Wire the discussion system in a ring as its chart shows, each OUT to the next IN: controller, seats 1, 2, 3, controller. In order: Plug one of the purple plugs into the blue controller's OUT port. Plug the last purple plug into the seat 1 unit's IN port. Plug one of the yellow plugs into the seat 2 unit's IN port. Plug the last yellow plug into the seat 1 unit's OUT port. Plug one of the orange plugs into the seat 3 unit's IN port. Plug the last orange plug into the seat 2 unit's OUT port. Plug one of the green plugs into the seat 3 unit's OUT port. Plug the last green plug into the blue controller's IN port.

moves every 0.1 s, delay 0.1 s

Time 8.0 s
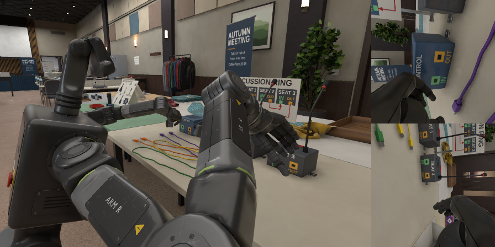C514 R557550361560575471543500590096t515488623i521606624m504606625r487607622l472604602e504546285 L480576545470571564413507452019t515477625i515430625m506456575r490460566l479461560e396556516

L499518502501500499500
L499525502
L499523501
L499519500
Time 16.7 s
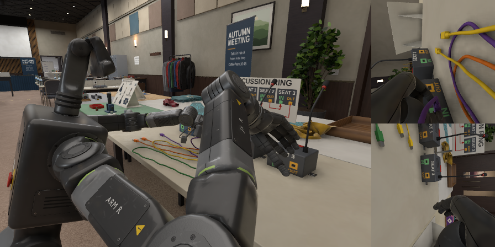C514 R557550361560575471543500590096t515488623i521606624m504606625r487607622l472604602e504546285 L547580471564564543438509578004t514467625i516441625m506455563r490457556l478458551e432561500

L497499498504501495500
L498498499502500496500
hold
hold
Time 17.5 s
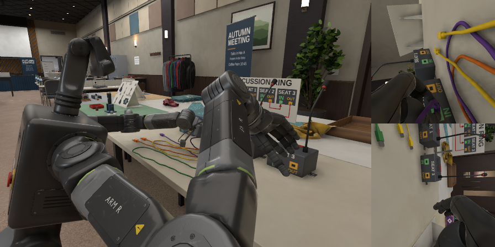C514 R557550361560575471543500590096t515488623i521606624m504606625r487607622l472604602e504546285 L547580470567559545439509579004t512466624i516441626m506455563r490457556l478458551e431562500

L499500501499502495500
L498501501498503493500
L498501501498503492500t504489497i502510497
L499500500497502493500
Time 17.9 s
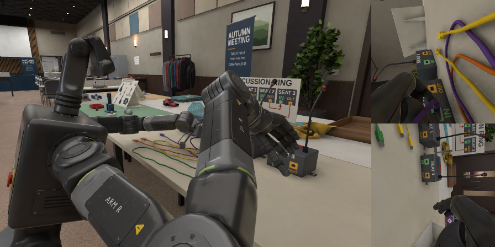C514 R557550361560575471543500590096t515488623i521606624m504606625r487607622l472604602e504546285 L547580470572555542442515580004t512466624i516441626m506455563r490457556l478458551e428566501

L499500501498502494500
hold
hold
hold
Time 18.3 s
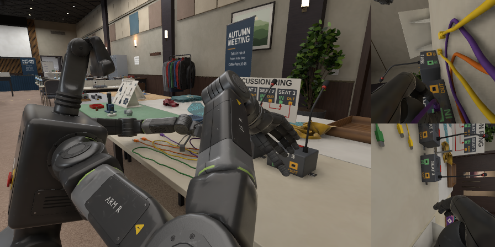C514 R557550361560575471543500590096t515488623i521606624m504606625r487607622l472604602e504546285 L547581470576552539445520581004t513467625i516442626m506455563r490457556l478458551e427568502

hold
hold
L500498499501499499500
L501497500501498498500
L503497500501498498500
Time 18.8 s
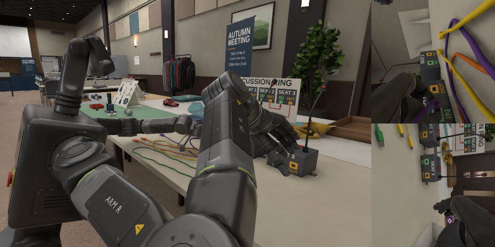C514 R557550361560575471543500590096t515488623i521606624m504606625r487607622l472604602e504546285 L548580470576551540444519581004t513467625i516442626m506455563r490457556l478458551e427569501

L504498501
L504499502
L503500503
L503499504500499499500t502488496i501511496
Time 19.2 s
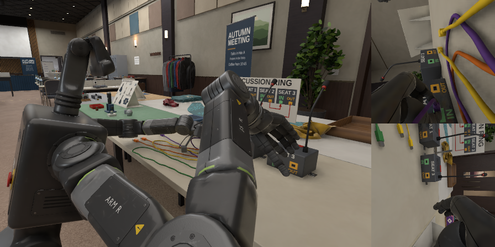C514 R557550361560575471543500590096t515488623i521606624m504606625r487607622l472604602e504546285 L549580470576550541443520580004t514467625i517442626m506455563r490457556l478458551e428569500

L505499505t502486496i501513496
Lt502484495i502515495
L503500504t502482494i502516494
Lt502480493i503518492
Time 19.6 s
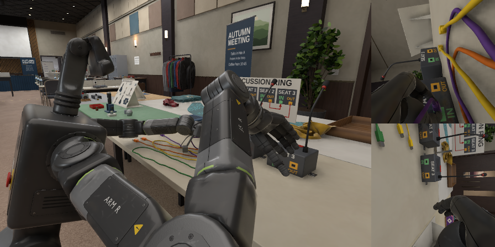C514 R557550361560575471543500590096t515488623i521606624m504606625r487607622l472604602e504546285 L550580471576550542443520580002t514465624i516443626m506455563r490457556l478458551e429569500

Lt503480493i504519492
R498498500500500499500
hold
Lt504488496i494511495
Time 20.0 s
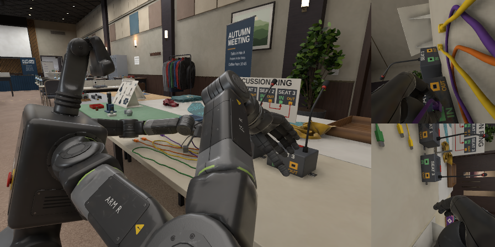C514 R557550361560575471543500590096t515488623i521606624m504606625r487607622l472604602e504546285 L551580472576550542443520580000t512462624i524445625m506455563r490457556l478458551e429569500

Lt506494499i491505498
L499498500501500500500t507493498i492507497
L500498501503501502500t507489497i498512495
L500497501505501504500t506484495i501516494
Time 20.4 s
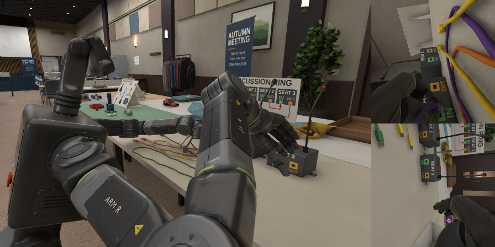C514 R557550361561574471543500590096t515488623i521606624m504606625r487607622l472604602e503546285 L550580471576550542443519580002t511465624i517442626m506455563r490457556l478458551e429568500

L500496502507501505500t505481494i502517493
L499496502508502505500t505479493i503519493
L499496501509502505500t505477492i504521492
L499496501509502506500
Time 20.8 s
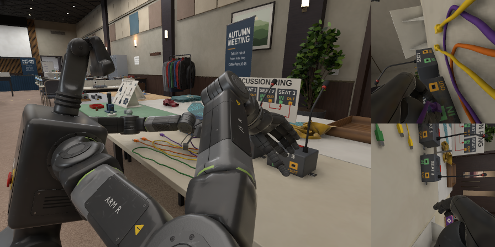C514 R557550361560574471543500590096t515488623i521606624m504606625r487607622l472604602e503546285 L550580472574550545444509582003t512466625i516442626m506455563r490457556l478458551e431562500

L499496500509502506500
L498495500509502506500t507486496i492513495
L497496499509502506500t508495499i488506498
L498495500509502506500t509495499i490508496
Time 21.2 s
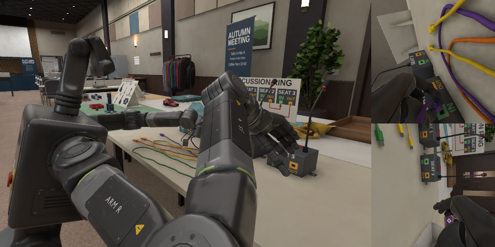C514 R557550361560574471543500590096t515488623i521606624m504606625r487607622l472604602e503546285 L550579472571551549445496584000t507458622i528446626m506455563r490457556l478458551e433558499

L499494502508501505500t509489497i497516494e507482496
L499496502508501506500t506483495i501519493
L499496502508501505500t505480494i502520493
L499496501507501505500t506478492i504522491
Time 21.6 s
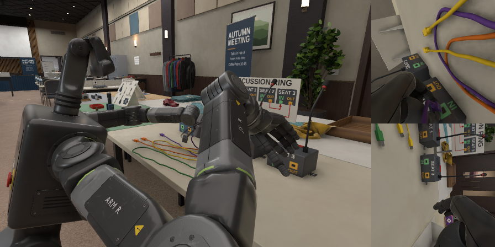C514 R557550361560574471543500590096t515488623i521606624m504606625r487607622l472604602e504546285 L550578472568551553449481584003t511465625i516441626m506455563r490457556l478458551e435550498

Lt505476491i504524490
Li504524490
L499499501t505482494i500518493
Lt506485496i498515494
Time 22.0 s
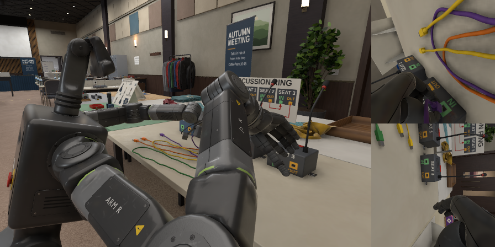C514 R557550361560574471543500590096t515488623i521606624m504606625r487607622l472604602e504546285 L550577472567550555450475583001t510464624i520442627m506455563r490457556l478458551e436549497

Lt507483495i500518493
Lt506481494i502520493
Lt506478492i504522491
L500499501499500499500t505476491i504524490
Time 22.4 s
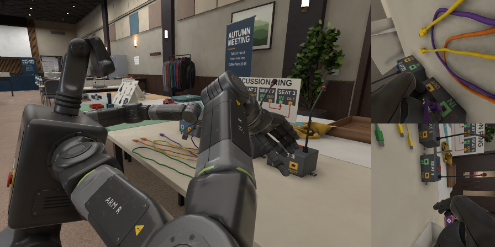C514 R557550361561574471543500590096t515488623i521606624m504606625r487607622l472604602e504546285 L550577472567550555450475583003t511466625i516442626m506455563r490457556l478458551e436549497

L500500501498499498500t506475491
L499500501497498497500
L499500501496498497500
L499499501496498497500
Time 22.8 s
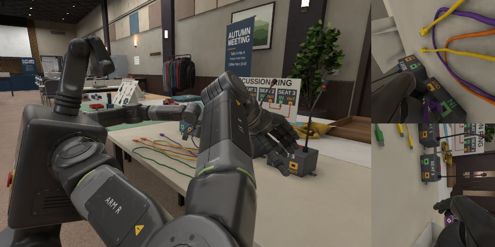C514 R557550361560574471543500590096t515488623i521606624m504606625r487607622l472604602e504546285 L550577472567550555448479583002t511465625i519442627m506455563r490457556l478458551e436550498

L499499501496498497500
L499500501496497496500
L499500501496497496500
L499500501496498497500
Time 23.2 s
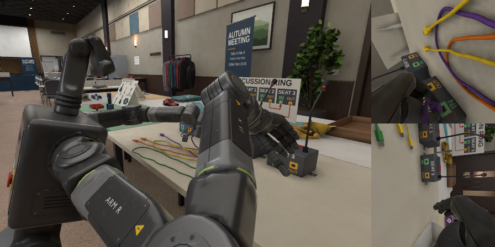C514 R557550361560574471543500590096t515488623i521606624m504606625r487607622l472604602e504546285 L550577472567550554445485582001t510464625i519442627m506455563r490457556l478458551e435553498

L499499501497498497500
L499499500497498497500
L499500500497497497500
L499499501496498497500t507479493i501521491
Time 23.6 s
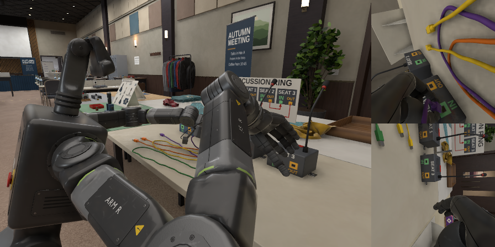C514 R557550361560574471543500590096t515488623i521606624m504606625r487607622l472604602e504546285 L550577472568550554442491581001t510464624i519442627m506455563r490457556l478458551e434555499

L499499501496498497500t506485496i499515495
L499499501496498497500t506488497i498512496
L499500500496498497500
L499499501496498496500t506485496i500516494
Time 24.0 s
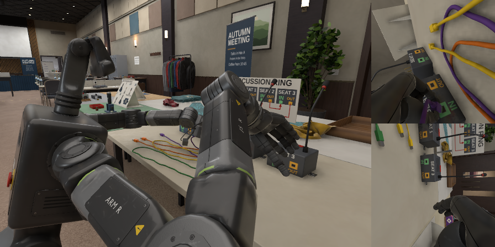C514 R557550361560574471543500590096t515488623i521606624m504606625r487607622l472604602e504546285 L550578472568551553440497580002t510464625i517441627m506455563r490457556l478458551e433558499

L499499500496498496500t506483494i502518493
L499500500496497497500t505484495i502517494
L499500500497497497500t505486496i502514495
L499499500497498497500
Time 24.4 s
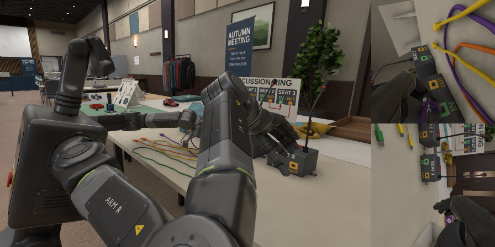C514 R557550361560574471543500590096t515488623i521606624m504606625r487607622l472604602e504546285 L550578472569551552438503578002t511465625i517442627m506455563r490457556l478458551e432560499

L499499500496498497500
L499499500496498497500i502514496
L499499500496498497500
L499499500496498496500
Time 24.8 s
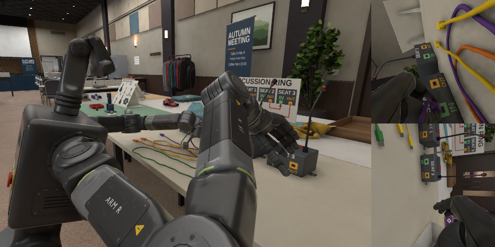C514 R557550361560574471543500590096t515488623i521606624m504606625r487607622l472604602e504546285 L550578472569551552436509576003t512466625i516441627m506455563r490457556l478458551e432563499

L499499500496498496500
L499500500497498497500
L499499500497498497500
L499499500497497497500
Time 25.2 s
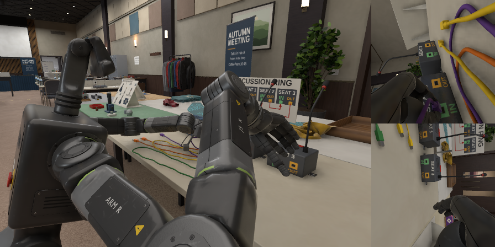C514 R557550361560574471543500590096t515488623i521606624m504606625r487607622l472604602e504546285 L550578472570550551434516574003t512466625i517441627m506455563r490457556l478458551e431567499

L499499500496497497500
L499500500496498497500
L498499501496498497500
L498500501496498497500
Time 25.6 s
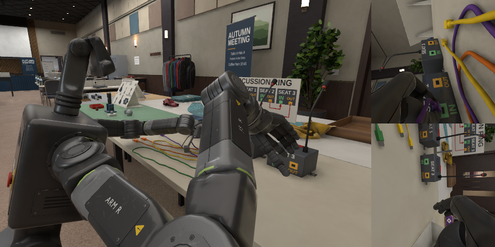C514 R557550361560574471543500590096t515488623i521606624m504606625r487607622l472604602e504546285 L550578472570550551433522571003t512466625i517441627m506455563r490457556l478458551e431571498

L499499501496497496500
L499500500497498497500
L499499500497498497500
L499499500497498497500
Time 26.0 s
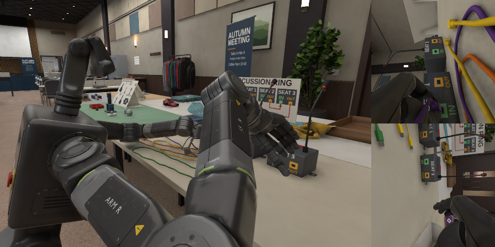C514 R557550361560574471543500590096t515488623i521606624m504606625r487607622l472604602e504546285 L550579472570550551432528568003t512466625i517441627m506455563r490457556l478458551e430574497

L499499500496498497500
L500499500497498497500
L502505500t504483495i502516494
L499500501500500500500i502517494
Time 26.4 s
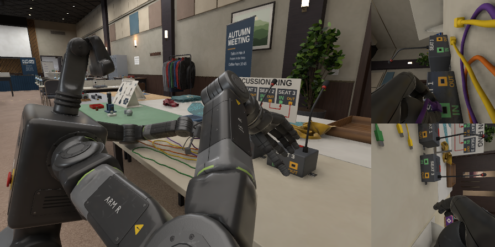C514 R557550361560574471543500590096t515488623i521606624m504606625r487607622l472604602e503546285 L550577472571549550431533565003t512466625i517442627m506455563r490457556l478458551e430576496

hold
Lt504482495
hold
hold
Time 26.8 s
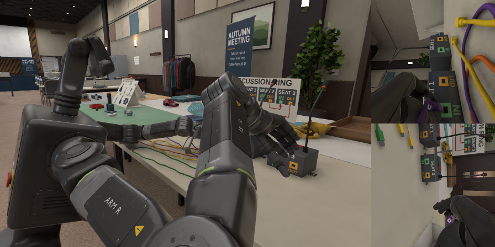C514 R557550361560574471543500590096t515488623i521606624m504606625r487607622l472604602e504546285 L550576472571549551431532565003t512466625i517442627m506455563r490457556l478458551e430576497

L499499501
Le501495501
hold
Le500489504
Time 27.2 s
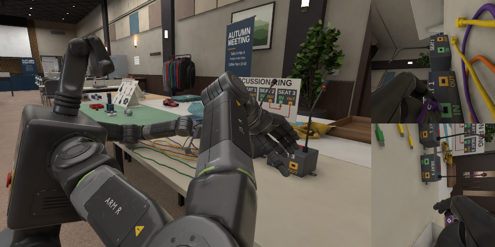C514 R557550361560574471543500590096t515488623i521606624m504606625r487607622l472604602e504546285 L550577472571549550431532565003t512466626i517442627m506455563r490457556l478458551e430576497

hold
hold
hold
hold
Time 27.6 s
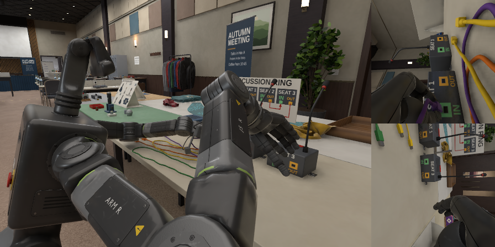C514 R557550361560574471543500590096t515488623i521606624m504606625r487607622l472604602e504546285 L550576472571549550431532565003t512466626i517442627m506455563r490457556l478458551e430573498

L499499500t503485495i501514495
L498498500t504483495i502516495
L493495498501503503500t504481494i502518493
L489492496501505507500t504483495i502516494
